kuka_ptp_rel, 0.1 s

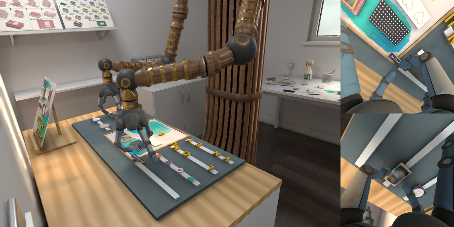R joints 47 11 -38 93 7 -101 -8, 589 -371 56, 0 0 -100, 100 0 0, 53, tips 0 -36 179, 144 0 159, 0 36 179, -146 0 157. L joints 35 47 -84 73 46 -82 38, 719 170 64, 2 0 -100, -100 0 -2, 22, tips 0 21 163, 146 0 157, 0 -21 163, -146 0 157. Torso joints 614. Base. Camera 1046 874 505, -55 -75 -36, -79 60 -6

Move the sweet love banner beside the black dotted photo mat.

L: PTP_REL {A1 -0.08, A2 0.15, A3 0.16, A4 -0.03, A5 0.29, A6 -0.35, A7 -0.09}
L: GRIP(22.2)
